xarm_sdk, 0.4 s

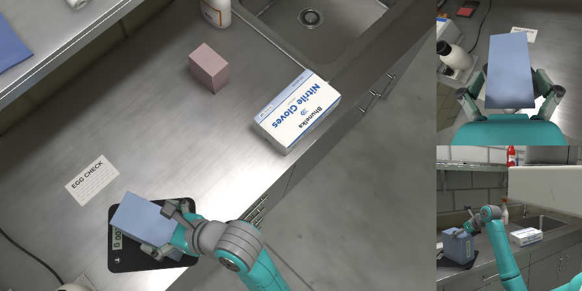R 1017 59 1064, 73 34 -59, 35 -93 -10, 96. Camera 766 69 1985, 29 -23 -93, -70 -72 -4
arm.set_servo_cartesian([1017.1, 58.6, 1063.8, -170.2, -53.3, 12.9])
arm.set_gripper_position(848)

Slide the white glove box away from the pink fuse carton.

arm.set_servo_cartesian([1001.4, 24.1, 1104.1, -169.6, -52.8, 9.3])
